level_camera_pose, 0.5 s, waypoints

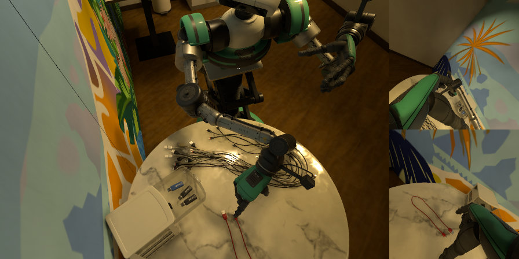R 119 702 204, 6 99 -13, -85 -2 -53, 72, tips 15 -12 123, 16 106 124, 6 44 74, -10 40 67, -21 39 60. L 287 427 481, -95 21 -25, -26 -5 96, 96, tips 15 12 123, 21 -106 124, 4 -106 125, -13 -107 122, -28 -104 102. Camera 859, -6 82 57, 100 7 0
R530676301506599487415498447072t500500500i500500500m500500500r500500500l500500500 L572607370405521475474495596096t500500500i500500500m500500500r500500500l500500500

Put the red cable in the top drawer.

R527678301505599490413500450071m500500501r500500499l500500499
